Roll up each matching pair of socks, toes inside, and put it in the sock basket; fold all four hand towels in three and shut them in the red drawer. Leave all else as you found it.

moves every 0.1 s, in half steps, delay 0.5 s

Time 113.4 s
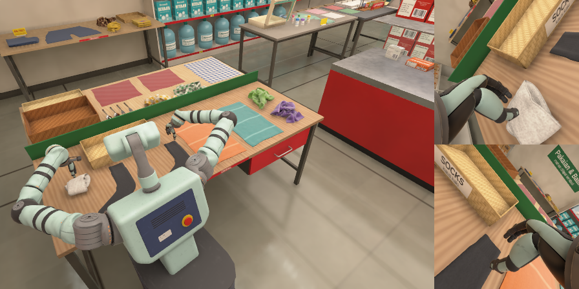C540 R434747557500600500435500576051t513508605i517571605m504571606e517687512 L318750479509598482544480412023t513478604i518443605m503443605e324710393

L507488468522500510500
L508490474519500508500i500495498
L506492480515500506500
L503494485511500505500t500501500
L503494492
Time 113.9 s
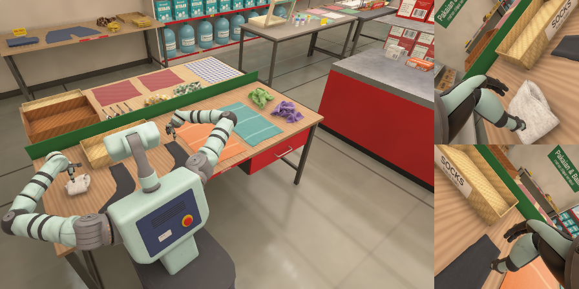C540 R434747557500600500435500576051t513508605i517571605m504571606e517687511 L319748474500600498545498411071t513502605i518418606m503420606e321711382

Lt500501500
hold
hold
hold
Lt500503499i500497499m501499499
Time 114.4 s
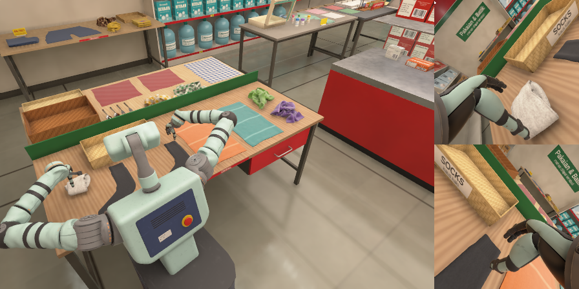C540 R434747557500600500435500576051t513508605i517571605m504571606e517687512 L320746469493599513545515412081t513510603i518411604m503410606e320712370

Lt500509496i500489495m501493496
Lt499515491i500484490m500487491
Lt500517487i500483487m500486490
Lt500513489m500486489
Lt500507493i500493494m500490492
Lt500503497
Lm500497498
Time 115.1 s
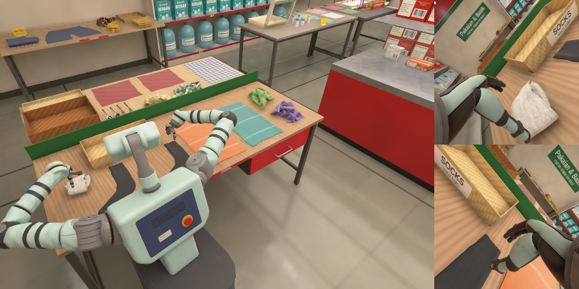C540 R434747557500600500435500576051t513508605i517571605m504571606e517687512 L321746469493599513545515412081t512516601i518405601m504407604e320712369

hold
L500502500
L498508506498498499500
L498514511497494498500
L497520512497492498500
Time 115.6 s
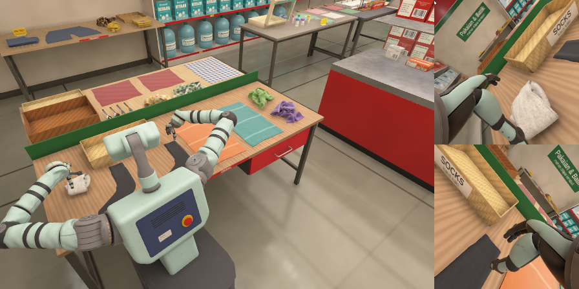C540 R434747557500600500435500576051t513508605i517571605m504571606e517687512 L321746469493599513545514412081t512531589i518390590m503390591e320712369

L495526514495492497500
L497528512494492498500
L499528509496494499500
L498530506498496499500
L499532502
L500532500500498500500
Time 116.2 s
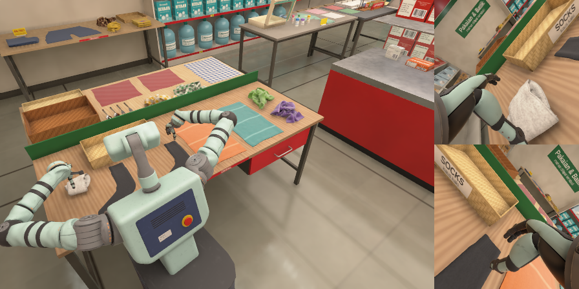C540 R434747557500600500435500576051t513508605i517571605m504571606e517687512 L320750472494599511548512413081t512531589i518390590m503389591e321714373

L500528500
L500526500
L500520500
L501514498
hold
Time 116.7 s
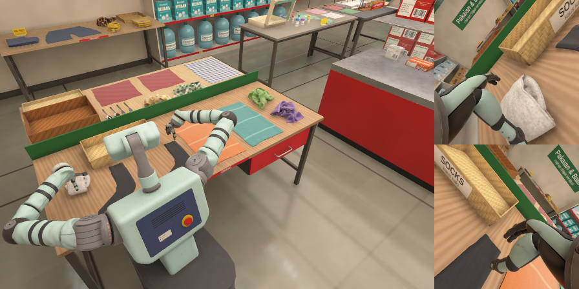C540 R434747557500600500435500576051t513508605i517571605m504571606e517687512 L319759474496600507552508415081t512531589i518390590m503389591e322719377

hold
hold
Lt500495505i500506505m500506505
L499498497t500490509i500512509m500511509
Lt500489509i500513509m500512509
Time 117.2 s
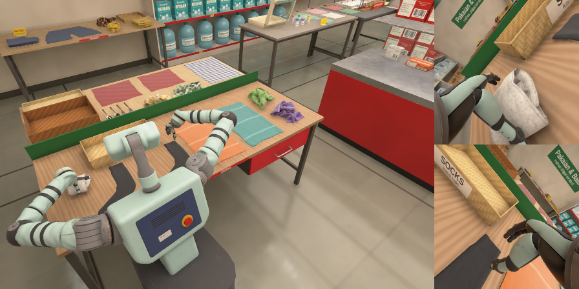C540 R434747557500600500435500576051t513508605i517571605m504571606e517687512 L319766475496600507553508415081t512531589i518390590m503389591e323723378

Lt500491506i500513508m500512508
Li500512507m500513507
Lt500496502i500510506m500512505
Lt500495502i500510504m500512503
Lt500494503i500511502m500511501
Lt500492504i500510501m500512501
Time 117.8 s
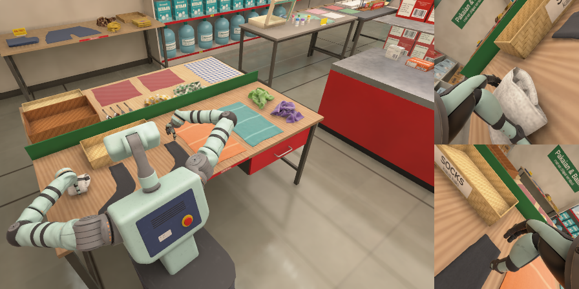C540 R434747557500600500435500576051t513508605i517571605m504571606e517687512 L319766475496600507553508415081t512523596i518399597m504398598e323723377

Lt500492503i500510500m500512500
Lt500489503i500512500m500512500
Lt500490502i500512500m500512500
Lt500489501i500512500m500510500
Lt500488500i500505500m500505500
